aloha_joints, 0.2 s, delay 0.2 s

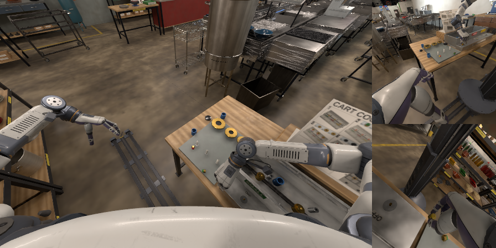R joints 59 59 -100 120 96 -60 -87, 263 -176 894, 0 1 -100, -75 66 0, 3, tips 15 34 124, 16 60 125, 6 44 66, -9 41 58, -21 40 52. L joints 38 67 -43 77 119 -87 -52, 441 390 1012, -44 -23 -87, -47 88 0, 96, tips 15 12 123, 21 -106 124, 4 -106 125, -13 -107 122, -28 -104 102. Torso joints 820. Base. Head 0 52. Camera 125 -1 1525, 62 0 -79, 0 -100 0
[0.661, 1.167, -0.744, 1.346, 2.075, -1.522, -0.915, 1.00, 0.015, 0.012, 0.123, 0.021, -0.106, 0.124, 0.004, -0.106, 0.125, -0.013, -0.107, 0.122, -0.028, -0.104, 0.102, 1.026, 1.023, -1.743, 2.094, 1.679, -1.044, -1.523, 0.03, 0.015, 0.034, 0.124, 0.016, 0.060, 0.125, 0.006, 0.044, 0.066, -0.009, 0.041, 0.058, -0.021, 0.040, 0.052, 0.820, 0.000, 0.000, 0.000, -0.001, 0.907]

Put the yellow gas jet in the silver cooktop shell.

[0.660, 1.168, -0.744, 1.347, 2.076, -1.521, -0.915, 1.00, 0.015, 0.012, 0.123, 0.021, -0.106, 0.124, 0.004, -0.106, 0.125, -0.013, -0.107, 0.122, -0.028, -0.104, 0.102, 1.095, 0.756, -1.683, 1.970, 1.739, -1.179, -1.482, 0.00, 0.016, 0.051, 0.118, 0.018, 0.044, 0.119, 0.006, 0.044, 0.063, -0.010, 0.041, 0.057, -0.020, 0.040, 0.052, 0.820, 0.000, 0.000, 0.000, -0.002, 0.907]
